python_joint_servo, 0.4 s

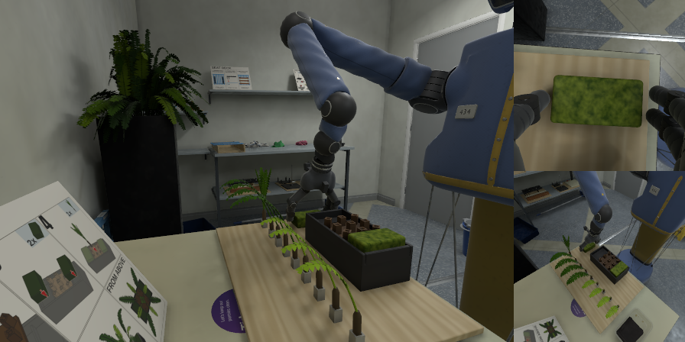R joints 117 17 -136 123 -67 6 6, 601 -197 830, 0 -36 -93, -100 1 0, 119, tips 0 -71 177, 15 69 178, -15 70 178. Torso joints 628. Base. Camera 992 533 1132, -27 -94 -19, -96 28 -2
arm.servo_j([2.049, 0.300, -2.374, 2.153, -1.168, 0.104, 0.097])
arm.gripper.move(0.119)
arm.move_thumb(0.000, -0.071, 0.177)
arm.move_index(0.015, 0.069, 0.178)
arm.move_middle(-0.015, 0.070, 0.178)
torso.move(0.628)
base.move(0.000, 0.000, 0.000)

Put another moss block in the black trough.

arm.servo_j([2.076, 0.563, -2.348, 2.210, -1.011, 0.062, -0.064])
arm.move_thumb(0.000, -0.072, 0.177)
torso.move(0.629)
